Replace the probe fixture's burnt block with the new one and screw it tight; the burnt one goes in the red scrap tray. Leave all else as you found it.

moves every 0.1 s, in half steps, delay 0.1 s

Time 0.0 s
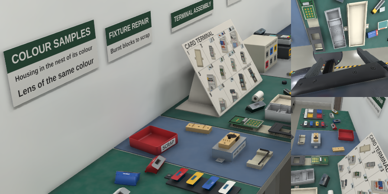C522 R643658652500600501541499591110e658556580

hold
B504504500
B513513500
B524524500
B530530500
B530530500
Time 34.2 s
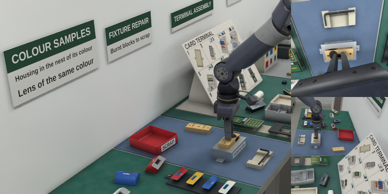C522 R557688605500600500461500408013e604566573

R502498499500418500500
R502498499500402500500
R502500499498396501500
R503500501498396501500
R501500502500398500500
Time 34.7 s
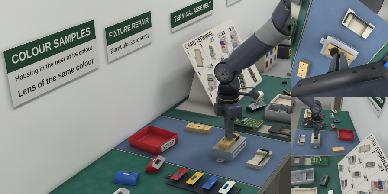C522 R557688605500600500540500408008e604566573

R501500502500398500500
R501500502498398501500
R501500502498400501500
R501500502500398500500
R501500502500398500500
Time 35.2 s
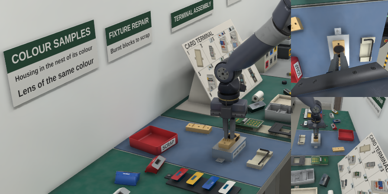C522 R558688605500600500598500482008e604566573

R499500503500400500500
R499500503500398500500
R499500503498396501500
R499500503498398501500
R499500503499396503500
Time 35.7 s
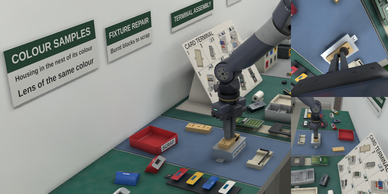C522 R558688605501600500571500570008e604566573

R499500503499396503500
R498500501499400503500
R498500501501400502500
R498500501499396503500
R498500501498398501500
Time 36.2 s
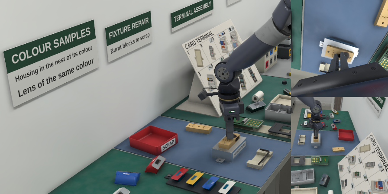C522 R558688605500600500481500598008e604566573

R498500501498396501500
R498500501498396501500
R497500499499398503500
R497500499499400503500
R497500499498398501500
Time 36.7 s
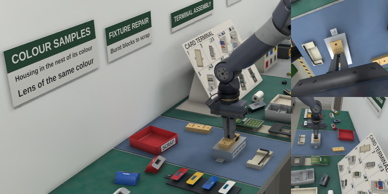C522 R558688606500600500408500539008e604566573

R499500498498398501500
R499500498498396501500
R499500498498398501500
R499500498498406501500
R499500498498442501500
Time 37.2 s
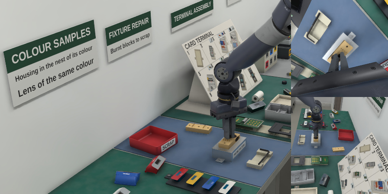C522 R558688606501600500411501453008e604566573

R500500500498478501500
hold
hold
R500500500501544502510
R500500500501588502506
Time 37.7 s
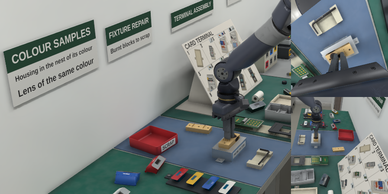C522 R558688605500600500424501435008e604566573

R502500499500602500500
R502500499500602500500
R502498499500602500500
R502498499500604500500
R500498500500604500500
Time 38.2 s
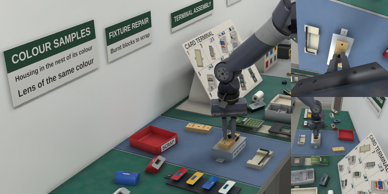C522 R558688605500600500403500525014e604566573

R500498500500604500500
R502498499502602499500
R502500499502604499500
R502500499500602500500
R502500499500602500500
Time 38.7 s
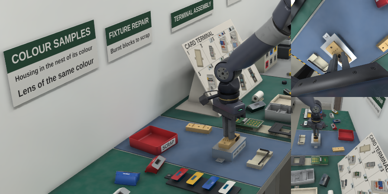C522 R557688605500600501467499595014e604566573

R502498499500602500500
R500498500500602500500
R500500500500602500500
R502500499500604500500
R502498499500604500500
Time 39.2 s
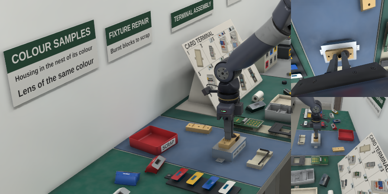C522 R557688605500600500560500580014e604566573

R500498500500602500500
R500500500500602500500
R502500499502604499500
R503498501502602499500
R502498499500602500500
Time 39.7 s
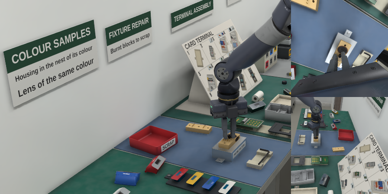C522 R557688605500600500600500495014e604566573

R502500499500604500500
R500500500500604500500
R500498500500604500500
R502498499502604499500
R502498499502602499500
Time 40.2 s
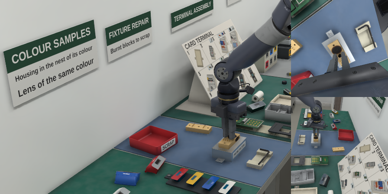C522 R557688605500600500551500414014e604566573

R500500500500602500500
R501500502500602500500
R503500501502596499500
R502498499502560499500
R501498497500522500500
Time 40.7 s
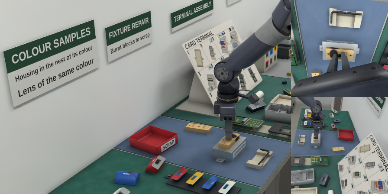C522 R558688605500600500464500407014e604566573

hold
hold
R501500502500456500486
R501500502500412500500
R502498499498396501500
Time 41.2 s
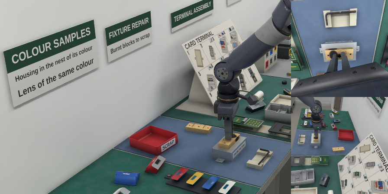C522 R557688605500600500482500402009e604566573

R502498499498396501500
R503498501498398501500
R503498501499396503500
R501498502499396503500
R501498502500396500500
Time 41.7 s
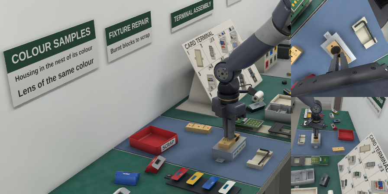C522 R557688605500600500571500430009e604566573

R501500502500396500500
R501500502500396500500
R501500502500396500500
R499500503498398501500
R499500503498396501500
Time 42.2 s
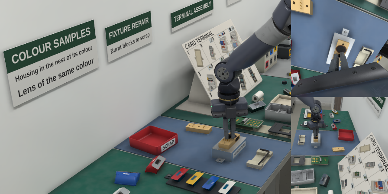C522 R558688605500600500598500521009e604566573

R499500503500398500500
R499500503501396502500
R499500503499396503500
R497500503498398501500
R496500501498398501500
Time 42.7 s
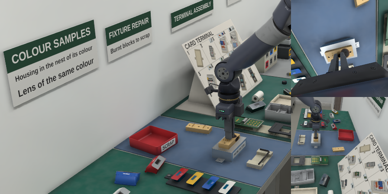C522 R558688605500600500537500593009e604566573

R496500501499396503500
R496500501499394503500
R498500501499398503500
R498500501499398503500
R497498499499396503500
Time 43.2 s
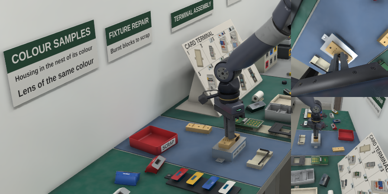C522 R558688605501600500443500582009e604566573

R497498499499398503500
R497496499498396501500
R497496499498398501500
R499496498498398501500
R499496498499402503500
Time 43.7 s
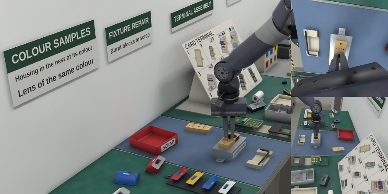C522 R558688606501600500400501498009e604566572

R499496498499442503500
R502498499500480500500
hold
hold
R502492499
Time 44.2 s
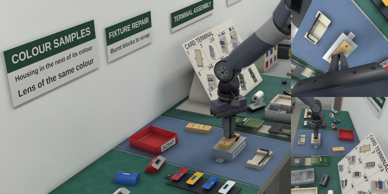C522 R557687605500600500407500463009e604566572

R502484499
R500478500
R500472500
R499468503
R498470507500504500500
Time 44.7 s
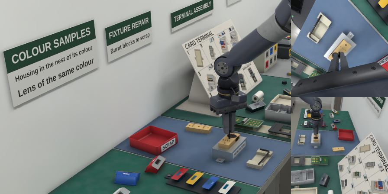C522 R557682605500600500407500463009e608564570

R494480519500516500500
R487492532500530500500
R483500537500552500500
R483502537500574500500
R485500537500590500500
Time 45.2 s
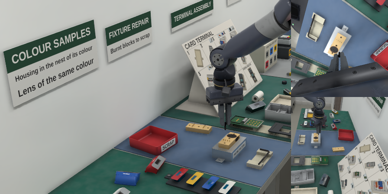C522 R554679613500600500400500494009e606566574

R483500537502602499500
R483500537502606499500
R483502537502608499500
R483500537503610501500
R485500537501610502500
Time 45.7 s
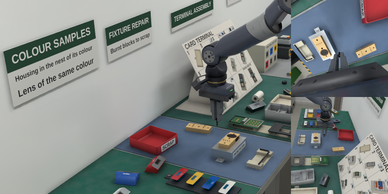C522 R549679623500600500440500580009e602571580

R485500537500608500500
R483500537500610500500
R483500537502608499500
R485500537502608499500
R485502537500608500500
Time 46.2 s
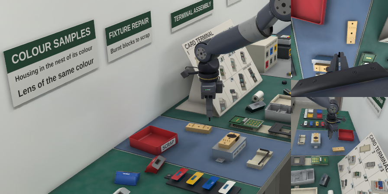C522 R544679633500600500537500593009e598576586

R483502537500610500500
R482500535503608501500
R484500535503608501500
R485502537500600500500
R485506537500586500500
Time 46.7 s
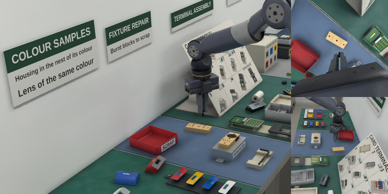C522 R540680644500600500599500516009e594584592

R487516530500566500500
R491524522500544500500
R494530515502524499500
R499526504503508501500
R500514500
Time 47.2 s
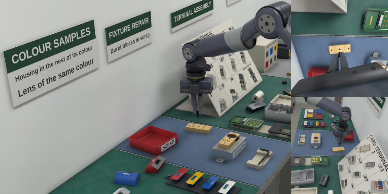C522 R536686650500600500596500471009e591591597

hold
R502500499500500500500
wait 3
R501498497
R501496497
hold
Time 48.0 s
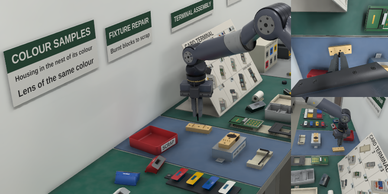C522 R536687650500600500595500470009e591591597

hold
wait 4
R503510497
R504520494
R503520495
R501516497
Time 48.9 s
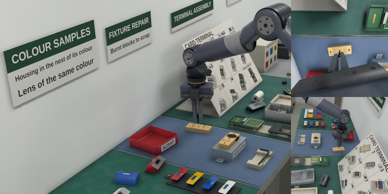C522 R537690650500600500595500470009e590592597

R502512499
R502510499
R502508499
R502506499
hold
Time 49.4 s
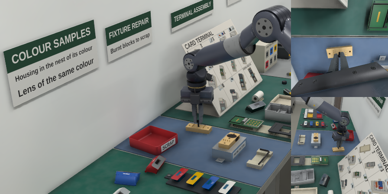C522 R537694650500600500595500470009e590593598

hold
hold
R501504497
R501510497
R502512499
R502510499
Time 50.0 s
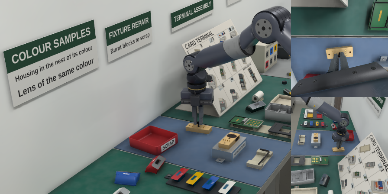C522 R537696649500600500595500470009e589594598

hold
hold
hold
R502498499500500500510
hold
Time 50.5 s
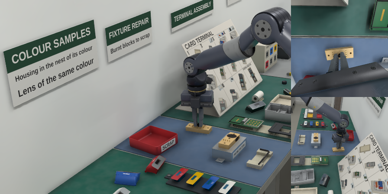C522 R537697649500600500595500470013e589594598

hold
hold
hold
hold
R502482499
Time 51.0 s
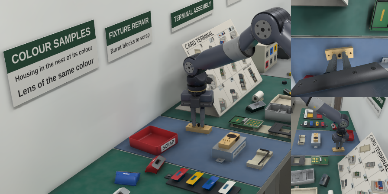C522 R537697649500600500595500470019e589595598

R502464499500500500540
R503446495500496500540
R507440489500486500540
R514450474500466500540
R523466454500446500540
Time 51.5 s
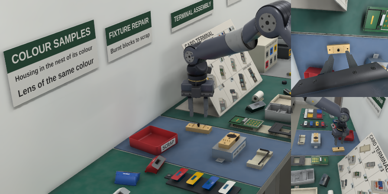C522 R538684647500600500599500483049e593587594

R531484430502434499540
R542492412503428501540
R546494406501428502538
R545494409500430500500
R545496407500428500500
